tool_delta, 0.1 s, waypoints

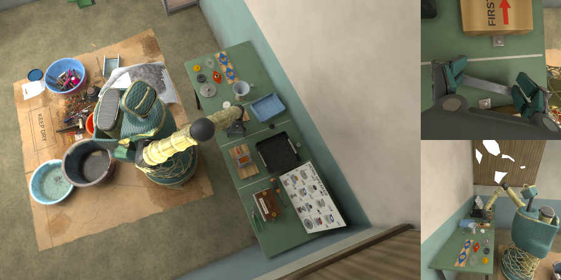R 135 1623 565, 0 93 -37, -100 -1 -1, 97. Base. Camera 1648, -3 95 31, 100 3 0

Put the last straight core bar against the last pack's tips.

R512500470500500499486 B500500500
